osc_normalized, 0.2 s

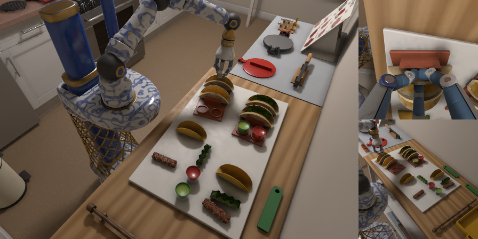R 379 386 79, 5 -23 -97, 96 -27 11, 2, tips 0 -6 147, 6 4 146, -11 8 147. Base. Camera 715 -507 785, -36 56 -74, 84 55 1

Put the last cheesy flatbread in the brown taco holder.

[0.001, 0.000, -0.021, 0.000, 0.000, 0.000, 1.00, 0.000, 0.000, 0.000, 0.000, 0.000, 0.000, 0.000, 0.000, 0.000, 0.000, 0.000, 0.000]
